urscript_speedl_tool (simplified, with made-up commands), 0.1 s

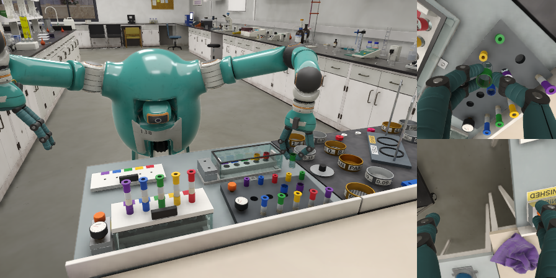R -455 290 603, 0 100 -1, 99 0 15, 126, tips 0 -75 146, 12 74 147, -12 74 147. L 267 406 775, -3 100 2, 78 3 -63, 9, tips 0 14 145, 12 -12 147, -12 -14 147. Camera 527, 0 41 91, 100 -1 0

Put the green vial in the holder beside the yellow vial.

right: speedl(in_tool([0.000, 0.000, 0.000, 0.00, 0.00, 0.00]), a=5)
right: rq_move(0)
right: set_thumb([0.000, 0.000, 0.000])
right: set_index([0.000, 0.000, 0.000])
right: set_middle([0.000, 0.000, 0.000])
left: speedl(in_tool([0.012, -0.256, -0.035, 0.03, -0.07, -0.49]), a=5)
left: rq_move(255)
left: set_thumb([0.000, 0.000, 0.000])
left: set_index([0.000, 0.000, 0.000])
left: set_middle([0.000, 0.000, 0.000])
